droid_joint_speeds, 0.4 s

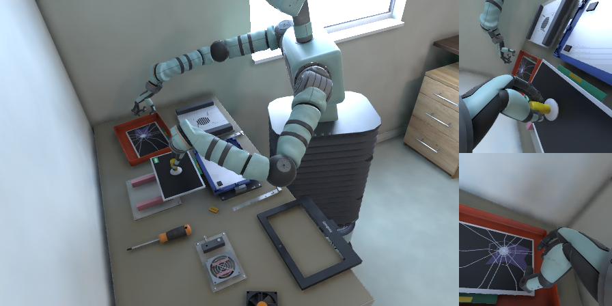R joints 88 26 -60 45 83 -57 56, 739 -33 68, -3 34 -94, 100 6 0, 24, tips 14 14 90, 13 65 91, 5 36 62. L joints 40 64 -9 97 112 -88 -27, 557 329 95, 28 10 -96, -34 94 0, 12, tips 3 -25 105, 20 -46 102, 9 -53 103. Torso joints 176. Base. Camera 329 1144 797, 4 -77 -64, -100 2 -8

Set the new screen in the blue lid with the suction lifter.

[0.01, 0.01, 0.00, 0.02, 0.00, -0.01, 0.01, 0.70, 0.000, 0.000, 0.000, 0.000, 0.000, 0.000, 0.000, 0.000, 0.000, -0.66, 0.23, 0.35, 0.94, -0.12, 0.23, 0.45, 1.00, 0.000, 0.000, 0.000, 0.000, 0.000, 0.000, 0.000, 0.000, 0.000, -0.003, 0.000, 0.000, 0.000]
